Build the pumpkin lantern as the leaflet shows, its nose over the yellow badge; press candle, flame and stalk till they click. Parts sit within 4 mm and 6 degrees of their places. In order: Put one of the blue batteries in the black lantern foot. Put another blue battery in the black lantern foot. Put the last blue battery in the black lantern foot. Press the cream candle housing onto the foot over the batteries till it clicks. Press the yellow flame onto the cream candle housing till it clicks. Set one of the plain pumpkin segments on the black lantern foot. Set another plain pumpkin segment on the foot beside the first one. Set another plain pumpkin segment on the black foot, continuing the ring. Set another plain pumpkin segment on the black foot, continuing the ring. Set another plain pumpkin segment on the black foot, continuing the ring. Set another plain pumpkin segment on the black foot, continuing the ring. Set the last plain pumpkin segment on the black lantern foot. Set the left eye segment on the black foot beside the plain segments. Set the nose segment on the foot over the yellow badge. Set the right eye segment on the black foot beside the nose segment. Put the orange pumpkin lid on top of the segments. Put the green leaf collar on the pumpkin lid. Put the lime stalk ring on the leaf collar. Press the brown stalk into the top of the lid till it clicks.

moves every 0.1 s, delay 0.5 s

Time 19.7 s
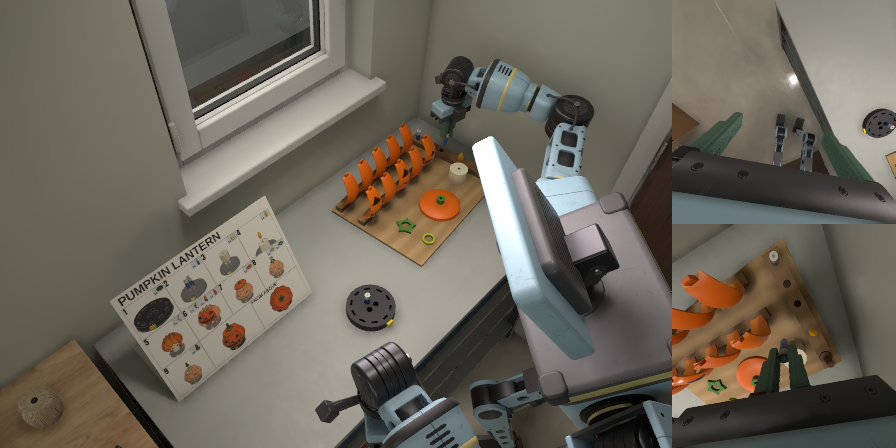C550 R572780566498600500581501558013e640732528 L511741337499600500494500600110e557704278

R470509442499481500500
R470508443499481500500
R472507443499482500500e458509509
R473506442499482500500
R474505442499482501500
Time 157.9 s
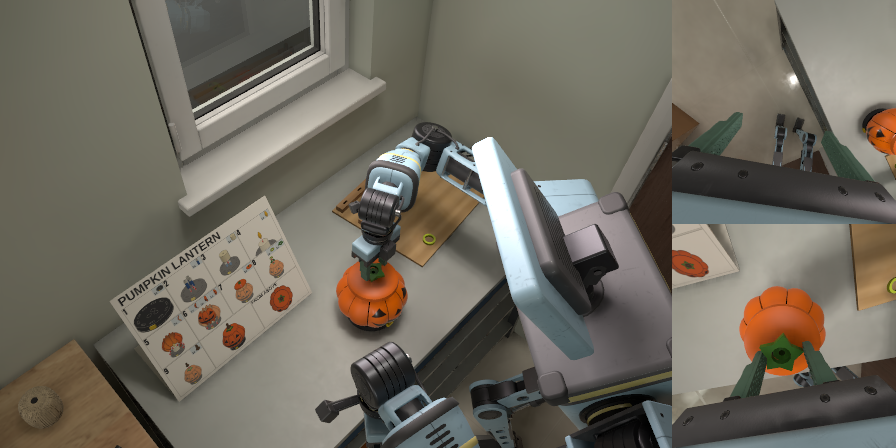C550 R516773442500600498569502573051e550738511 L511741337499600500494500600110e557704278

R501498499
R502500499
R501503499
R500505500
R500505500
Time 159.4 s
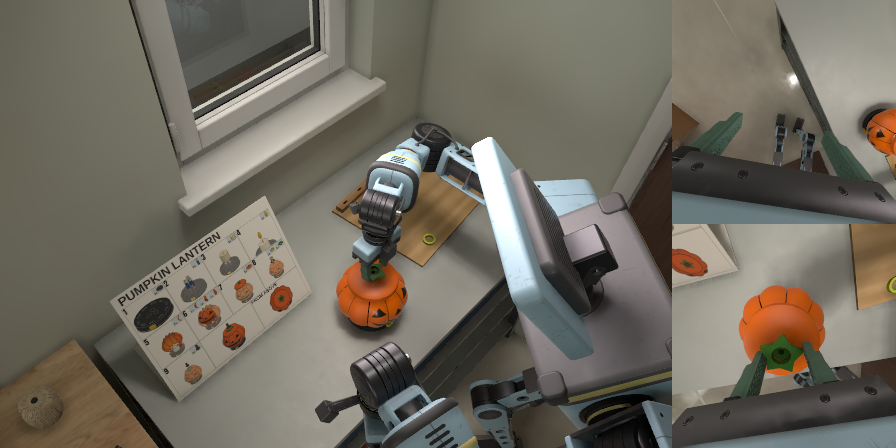C550 R517773442500600498569502573051e550738510 L511742337499600500494500600110e557704278

hold
R500501500
R500498500
hold
R501500501
R501503501
R501505501
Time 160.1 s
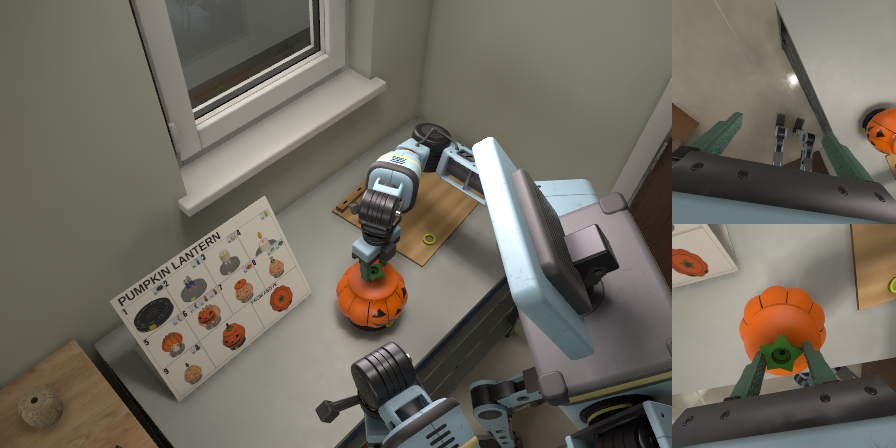C550 R517773442500600498569502573051e550738510 L511741337499600500494500600110e557704278

R500504500
R500502500
hold
hold
R500503500
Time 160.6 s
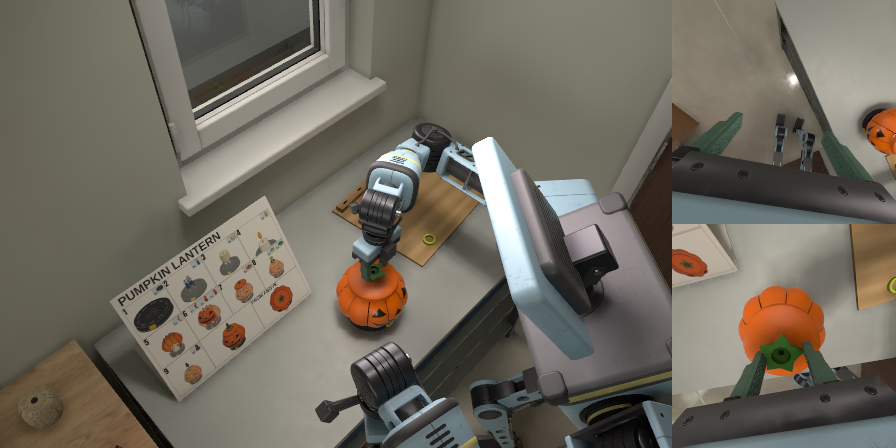C550 R517773442500600498569502573051e550738510 L511741337499600500494500600110e557704278

R500505500
R500506500
R500505500500500500515
R500503500e501498501
hold
hold
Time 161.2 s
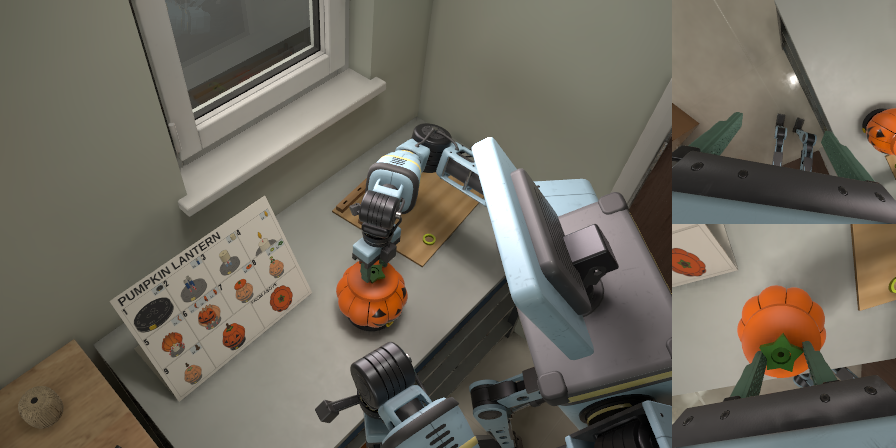C550 R517775442500600498569502573051e550739511 L511741337499600500494500600110e557704278

R500499500
R500493500
R501486502
R506481510
R512481522500500500496
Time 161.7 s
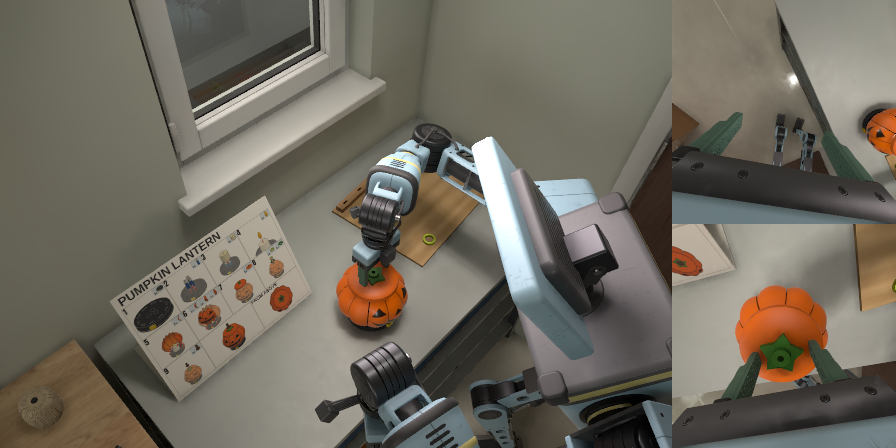C550 R517777442500600498569502573066e550739511 L511741337499600500494500600110e557704278

R520488539500499500500
R527499551500498500496
R529513556500498500496
R528524555500498500500
R530532552501498499496
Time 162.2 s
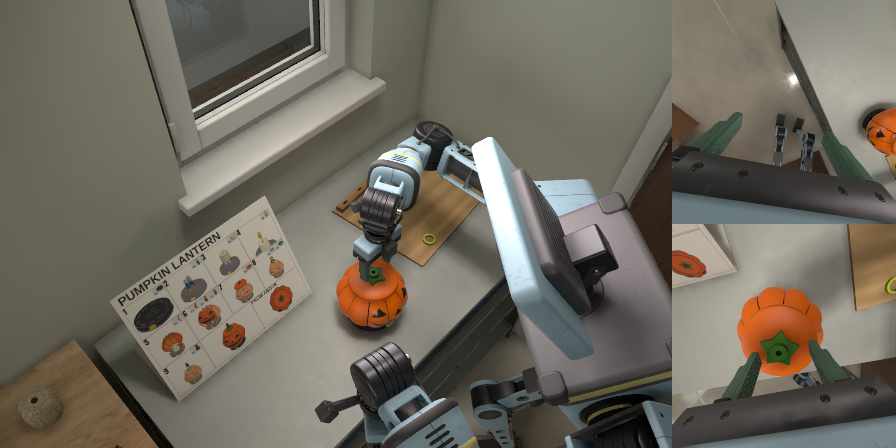C550 R518772444500600498569501573066e551737512 L511742337499600500494500600110e557704278

R534535548501497499500
R539536543501497500500
R542535539501498501500e572494505
R540534532501498500500
R535534525
